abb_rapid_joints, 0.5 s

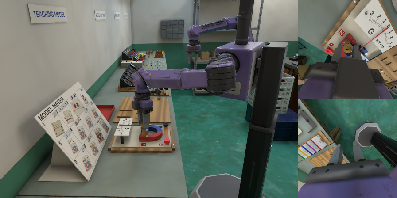R joints 157 51 34 119 -28 -93 -30, 420 -245 244, 0 0 -100, -97 -22 0, 35. L joints 71 114 100 122 -59 -96 102, 317 502 103, 0 0 -100, 90 -43 0, 34. Torso joints 728. Base. Camera -219 1217 558, 54 -77 -35, -82 -57 -2
T_ROB_R: MoveAbsJ [157.4,51.1,34.2,119.3,-28.1,-92.9,-30.5], vmax, fine, tool0;
T_ROB_R: g_MoveTo 34.8;
T_ROB_L: MoveAbsJ [71.3,113.7,99.9,122.2,-58.6,-95.8,102.3], vmax, fine, tool0;
T_ROB_L: g_MoveTo 33.8;
Set_torso [728.2];
Set_base [0.0,0.0,0.0];

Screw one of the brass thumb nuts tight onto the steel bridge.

T_ROB_L: MoveAbsJ [70.5,113.7,100.5,122.1,-58.6,-95.5,110.0], vmax, fine, tool0;
T_ROB_L: g_MoveTo 0.0;
